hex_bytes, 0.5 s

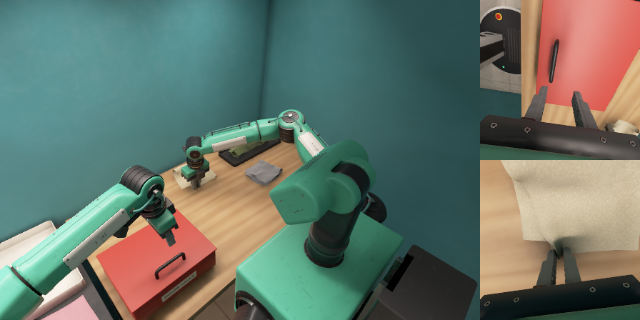R -161 827 891, -5 100 6, 73 -1 69, 12. L -178 628 476, 10 99 11, -69 -1 72, 39. Base. Camera 841, 2 61 79, 100 -3 0

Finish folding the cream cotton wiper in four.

7FF7F68007FB7F87FFF7A800800800800800800A43800800800
